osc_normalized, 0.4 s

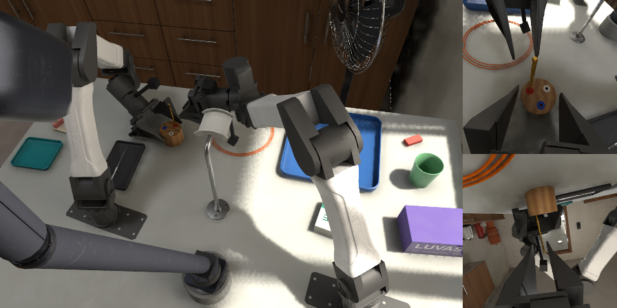R 352 206 99, -12 97 -21, -99 -12 0, 25. L 329 252 42, -17 -74 -65, -97 23 0, 75. Camera -200 -185 785, 54 27 -80, 36 -93 -7

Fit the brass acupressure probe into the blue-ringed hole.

[0.001, 0.001, -0.006, 0.000, 0.000, 0.000, 0.34, 0.002, 0.000, -0.004, 0.000, 0.000, 0.000, -0.32]
